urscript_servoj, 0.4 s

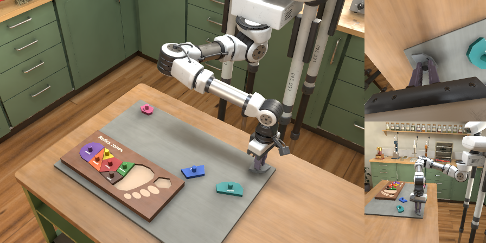R joints 24 101 -93 122 -83 81 15, 566 251 39, 1 1 -100, 99 -12 1, 15. Torso joints 606. Base. Camera 1407 553 1000, -59 -44 -67, -60 80 1
servoj([0.4113, 1.7626, -1.6318, 2.1365, -1.4509, 1.4080, 0.2573])
rq_move(221)
set_torso([0.606])
set_base([0.000, 0.000, 0.0000])

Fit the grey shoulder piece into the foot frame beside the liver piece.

servoj([0.4268, 1.7814, -1.5968, 2.1340, -1.4163, 1.4276, 0.2411])
rq_move(255)
